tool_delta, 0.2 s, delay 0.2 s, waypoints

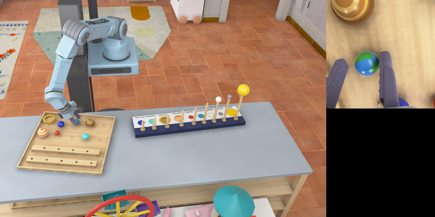R -392 1170 1225, 42 91 -2, -5 0 -100, 44. Camera 1199, 3 65 76, 100 -5 0

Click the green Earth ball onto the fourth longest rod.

R499497503500500500500
